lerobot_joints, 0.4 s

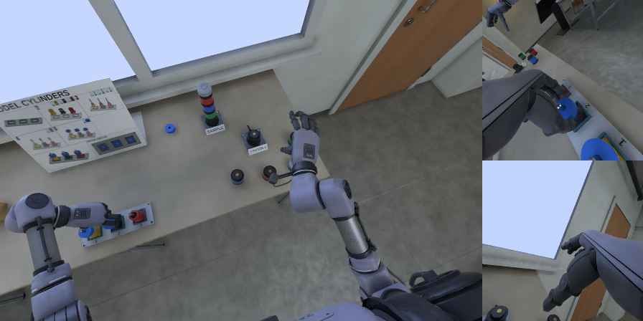R joints -19 14 140 148 50 -125, 457 -266 1125, 72 -12 -68, 57 -46 68, 96, tips 15 -12 123, 26 105 124, 5 106 125, -16 106 122, -40 102 103. L joints 19 31 73 65 -106 -104, 430 412 919, 0 0 -100, 21 98 0, 41, tips 16 -17 124, 23 -74 126, 5 -73 125, -12 -43 56, -28 -40 51. Torso joints 598. Base. Camera 213 -19 1685, 34 -12 -93, -34 -94 0
{"right_j1.pos": -18.9, "right_j2.pos": 13.9, "right_j3.pos": 140.1, "right_j4.pos": 148.2, "right_j5.pos": 50.0, "right_j6.pos": -125.1, "right_grip.pos": 100, "right_thumb_x.pos": 15.0, "right_thumb_y.pos": -12.0, "right_thumb_z.pos": 123.1, "right_index_x.pos": 25.9, "right_index_y.pos": 105.4, "right_index_z.pos": 124.4, "right_middle_x.pos": 5.0, "right_middle_y.pos": 106.3, "right_middle_z.pos": 125.3, "right_ring_x.pos": -16.1, "right_ring_y.pos": 106.2, "right_ring_z.pos": 121.7, "right_little_x.pos": -39.7, "right_little_y.pos": 102.0, "right_little_z.pos": 103.2, "left_j1.pos": 19.5, "left_j2.pos": 30.8, "left_j3.pos": 72.9, "left_j4.pos": 64.9, "left_j5.pos": -106.2, "left_j6.pos": -103.9, "left_grip.pos": 42, "left_thumb_x.pos": 15.8, "left_thumb_y.pos": -17.5, "left_thumb_z.pos": 124.4, "left_index_x.pos": 22.9, "left_index_y.pos": -73.7, "left_index_z.pos": 125.8, "left_middle_x.pos": 5.0, "left_middle_y.pos": -72.8, "left_middle_z.pos": 124.9, "left_ring_x.pos": -11.8, "left_ring_y.pos": -42.6, "left_ring_z.pos": 55.8, "left_little_x.pos": -27.8, "left_little_y.pos": -40.5, "left_little_z.pos": 50.7, "t1.pos": 597.8, "forward.pos": 0.0, "left.pos": 0.0, "turn_left.pos": 0.0}

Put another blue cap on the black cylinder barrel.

{"right_j1.pos": -18.9, "right_j2.pos": 14.0, "right_j3.pos": 140.1, "right_j4.pos": 148.2, "right_j5.pos": 50.1, "right_j6.pos": -125.1, "right_grip.pos": 100, "right_thumb_x.pos": 15.0, "right_thumb_y.pos": -12.0, "right_thumb_z.pos": 123.1, "right_index_x.pos": 25.9, "right_index_y.pos": 105.4, "right_index_z.pos": 124.4, "right_middle_x.pos": 5.0, "right_middle_y.pos": 106.3, "right_middle_z.pos": 125.3, "right_ring_x.pos": -16.1, "right_ring_y.pos": 106.2, "right_ring_z.pos": 121.8, "right_little_x.pos": -39.7, "right_little_y.pos": 102.0, "right_little_z.pos": 103.2, "left_j1.pos": 1.1, "left_j2.pos": 39.7, "left_j3.pos": 91.9, "left_j4.pos": 71.5, "left_j5.pos": -73.2, "left_j6.pos": -60.9, "left_grip.pos": 55, "left_thumb_x.pos": 15.5, "left_thumb_y.pos": -12.4, "left_thumb_z.pos": 124.4, "left_index_x.pos": 23.9, "left_index_y.pos": -81.3, "left_index_z.pos": 125.4, "left_middle_x.pos": 5.0, "left_middle_y.pos": -80.6, "left_middle_z.pos": 124.9, "left_ring_x.pos": -11.7, "left_ring_y.pos": -41.6, "left_ring_z.pos": 60.8, "left_little_x.pos": -27.8, "left_little_y.pos": -39.5, "left_little_z.pos": 54.7, "t1.pos": 597.8, "forward.pos": 0.0, "left.pos": 0.1, "turn_left.pos": 0.0}
